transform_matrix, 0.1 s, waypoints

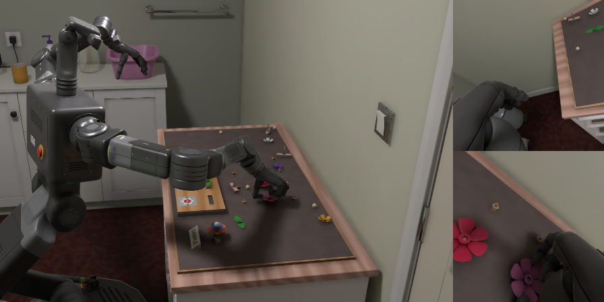R 548 -408 20, 1 0 -100, 91 -41 1, 28, tips 16 17 107, 16 77 107, 7 44 70, -10 41 63, -21 40 57. L 400 337 264, 0 0 -100, -100 0 0, 96, tips 15 12 123, 21 -106 124, 4 -106 125, -13 -107 122, -28 -104 102. Base. Camera -379 -1551 893, 50 75 -43, 84 -54 2
right matrix: 0.410 0.912 0.006 0.548 0.912 -0.410 0.000 -0.408 0.003 0.005 -1.000 0.020; gripper: 0.028; thumb: 0.016 0.017 0.107; index: 0.016 0.077 0.107; middle: 0.007 0.044 0.070; ring: -0.010 0.041 0.063; little: -0.021 0.040 0.057
left matrix: 0.001 -1.000 0.002 0.400 -1.000 -0.001 0.003 0.337 -0.003 -0.002 -1.000 0.264; gripper: 0.096; thumb: 0.015 0.012 0.123; index: 0.021 -0.106 0.124; middle: 0.004 -0.106 0.125; ring: -0.013 -0.107 0.122; little: -0.028 -0.104 0.102
base: 0.000 0.000 0.000

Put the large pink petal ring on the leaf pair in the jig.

right matrix: 0.402 0.916 0.000 0.547 0.916 -0.402 -0.006 -0.407 -0.006 0.003 -1.000 0.049; gripper: 0.025; thumb: 0.016 0.020 0.106; index: 0.017 0.075 0.107; middle: 0.007 0.044 0.069; little: -0.021 0.040 0.056
left matrix: 0.000 -1.000 -0.001 0.401 -1.000 0.000 0.001 0.338 -0.001 0.001 -1.000 0.264
